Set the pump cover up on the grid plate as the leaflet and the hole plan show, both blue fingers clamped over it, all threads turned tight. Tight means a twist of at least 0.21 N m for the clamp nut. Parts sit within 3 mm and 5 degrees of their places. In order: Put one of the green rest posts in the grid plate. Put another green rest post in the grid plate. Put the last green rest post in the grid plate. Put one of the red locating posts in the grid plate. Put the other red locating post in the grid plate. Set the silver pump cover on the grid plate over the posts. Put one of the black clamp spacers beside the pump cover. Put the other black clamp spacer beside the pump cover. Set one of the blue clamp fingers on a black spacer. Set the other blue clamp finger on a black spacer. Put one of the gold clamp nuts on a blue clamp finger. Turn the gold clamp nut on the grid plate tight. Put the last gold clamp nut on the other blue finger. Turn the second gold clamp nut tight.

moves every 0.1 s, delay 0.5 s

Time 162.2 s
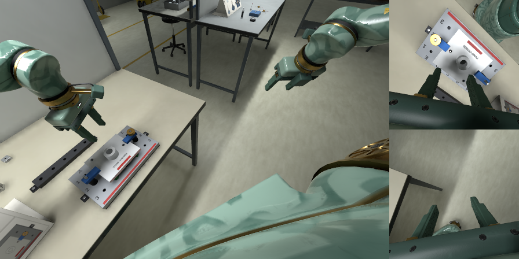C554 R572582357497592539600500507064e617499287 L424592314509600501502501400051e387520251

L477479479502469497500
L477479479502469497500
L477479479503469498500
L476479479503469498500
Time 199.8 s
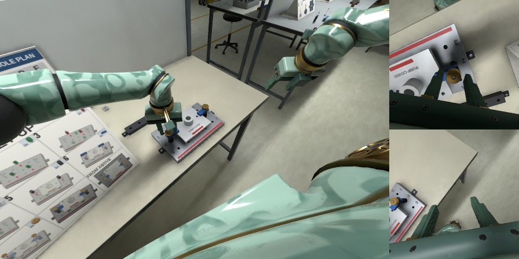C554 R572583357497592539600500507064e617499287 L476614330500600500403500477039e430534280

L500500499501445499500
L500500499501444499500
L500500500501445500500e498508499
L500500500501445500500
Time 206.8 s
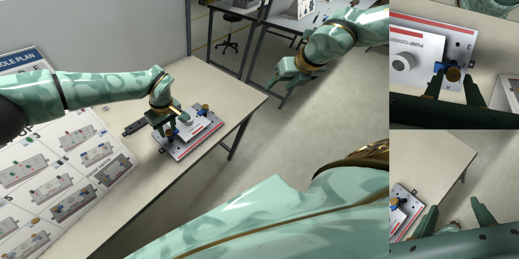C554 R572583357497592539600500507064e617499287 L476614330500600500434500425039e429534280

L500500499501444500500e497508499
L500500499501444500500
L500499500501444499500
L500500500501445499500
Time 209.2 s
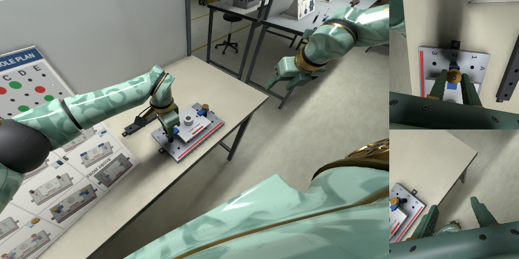C554 R572583357497592539600500507064e617499287 L476614330500600500442500582028e427551278

L500500498498555501500
L500500498498556501500
L500500498499556501500
L499500498499556501500
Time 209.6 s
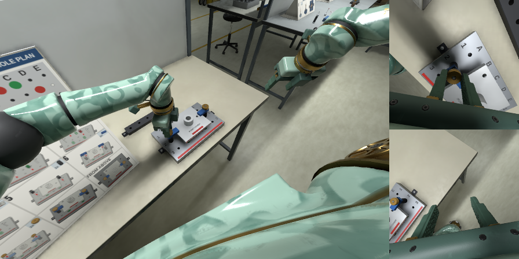C554 R572583357497592539600500507064e617499287 L476614330501600501518499598028e426547278

L499500498499555501500
L499500498499555502500
L498499498499555502500
L498499498499555502500
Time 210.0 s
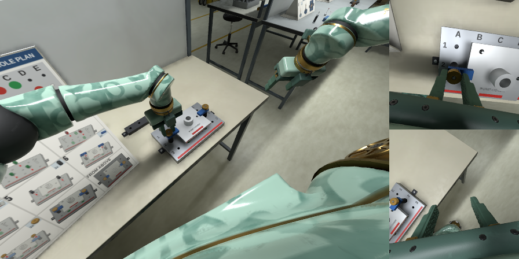C554 R572583357497592539600500507064e617499287 L476614330501600501584499554028e427543279

L498499498499556502500
L497499498499556502500
L497499498499555502500
L497499499499555502500
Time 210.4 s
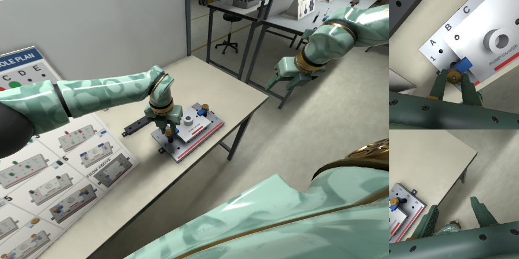C554 R572583357497592539600500507064e617499287 L476614330501600501597499474028e427540279

L497499499499555501500
L497499499499555501500
L496499499499555502500
L496499500499556502500e501498500
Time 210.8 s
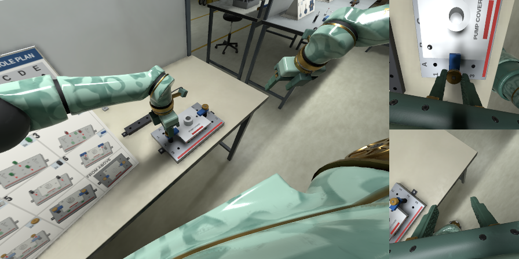C554 R572583357497592539600500507064e617499287 L476614330501600500546500411028e428537279

L496499500499556502500
L497499500499556501500
L499500499500500500500
L500500498
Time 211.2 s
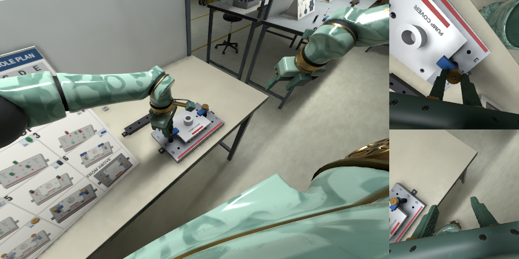C554 R572583357497592539600500507064e617499287 L476614330501600500466501406028e429535280

hold
hold
hold
L499500500500500500500
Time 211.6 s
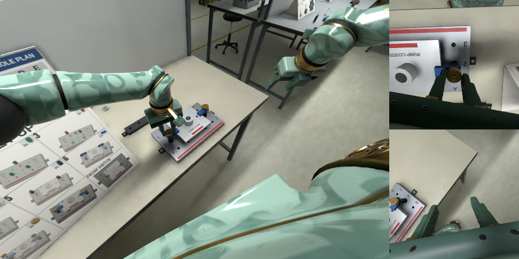C554 R572583357497592539600500507064e617499287 L476614330501600500413501451029e429534280

L499500500500503500500
L499500500500507500500
L499500500500510500500
L499500500500509501500
L499500499500506501500
hold
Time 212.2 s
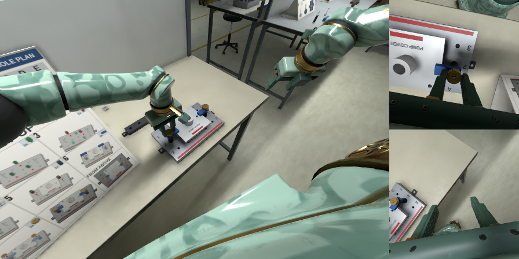C554 R572583357497592539600500507064e617499287 L476614330501600500424501435028e429535280

hold
hold
L500500499500501500516
hold
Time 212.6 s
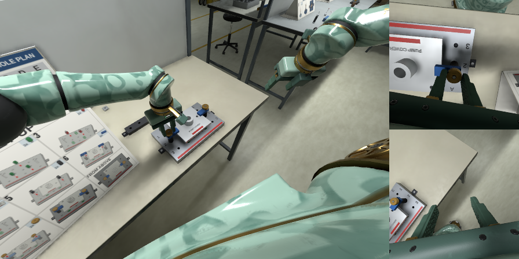C554 R572583357497592539600500507064e617499287 L476614330501600500418501442028e430535280

hold
hold
L500495500
L500489499
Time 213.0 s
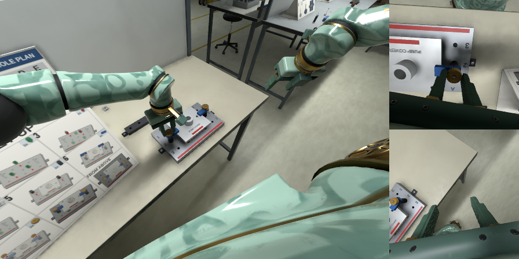C554 R572583357497592539600500507064e617499287 L476614330501600500417501444028e430534280

L499482496501500500500
L498476492503500499500
L497471486506500498500
L495467480510500497500
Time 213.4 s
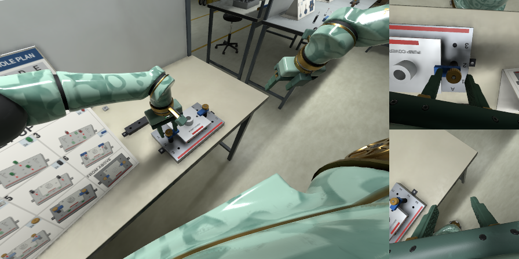C554 R572583357497592539600500507064e617499287 L476615330501600500417501445044e430534280

L494465475512500497500
L494464473513500497500
L494467474512500497500
L495471478510500497500
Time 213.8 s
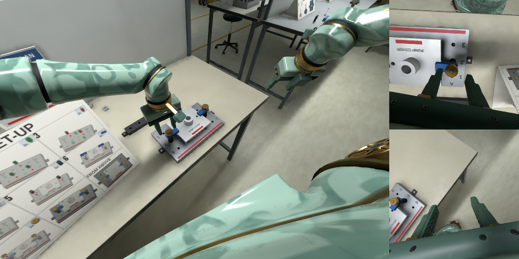C554 R572583357497592539600500507064e617499287 L476606327501600504417503445044e426529279

L496478483507500497500e482490485
L498483488505500498500e486495489
L498490492503500499500e493495493
Le498496497
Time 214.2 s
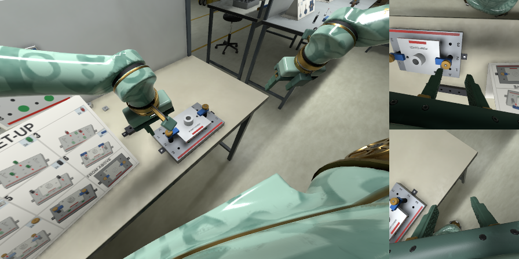C554 R572583357497592539600500507064e617499287 L473591317505597523417517447044e413517271

L500499499
hold
hold
hold
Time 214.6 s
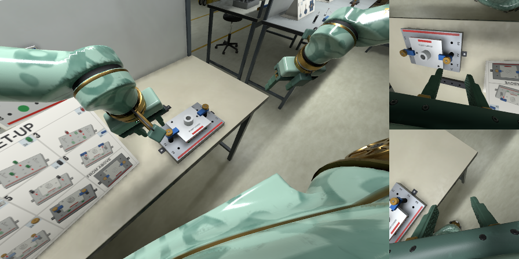C554 R572583357497592539600500507064e617499287 L472582311509594533418525449044e404511264

hold
L500500500
hold
hold
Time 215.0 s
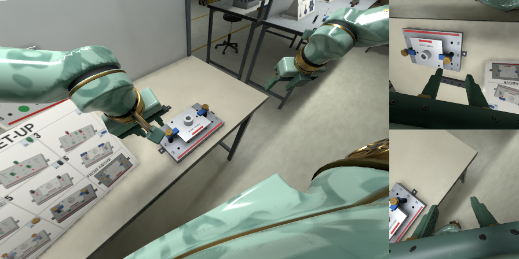C554 R572583357497592539600500507064e617499288 L472582310509594533418526449044e403511263

hold
hold
hold
hold
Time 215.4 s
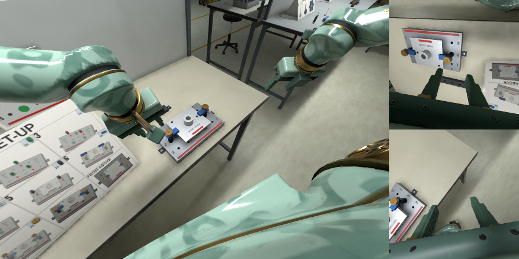C554 R572583357497592539600500507064e617499288 L472582310509594533418526449044e404511263

hold
hold
hold
hold
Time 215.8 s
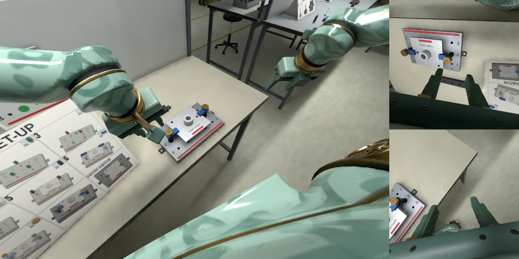C554 R572583357497592539600500507064e617499288 L472582310509594533418526449044e404511263

done
